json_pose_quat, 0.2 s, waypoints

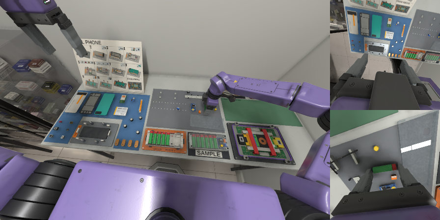R 509 -191 826, 0 0 -100, -100 6 0, 72. L 406 346 1199, 0 0 -100, 0 -100 0, 94. Base. Head 7 58. Camera 119 9 1382, 53 7 -85, 12 -99 0
{"right": {"position": [0.509, -0.191, 0.826], "rotation": [0.002, -0.684, 0.729, -0.001], "gripper": 0.072}, "left": {"position": [0.406, 0.346, 1.199], "rotation": [0.000, -1.000, 0.000, 0.000], "gripper": 0.094}, "base": [0.000, 0.000, 0.000], "head": [0.124, 1.011]}

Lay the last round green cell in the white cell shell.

{"right": {"position": [0.509, -0.191, 0.825], "gripper": 0.054}, "left": {"position": [0.406, 0.347, 1.199]}}
